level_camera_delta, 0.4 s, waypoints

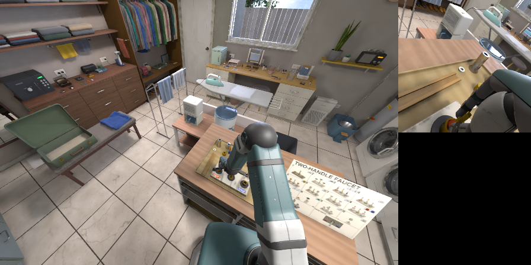R 147 849 485, -15 99 3, 13 -1 99, 3, tips 16 34 124, 17 58 126, 7 45 63. Base. Camera 940, 0 72 70, 100 0 0

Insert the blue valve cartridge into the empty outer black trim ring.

R510447516500502500521t499487501i498515499m500499507 B500500500
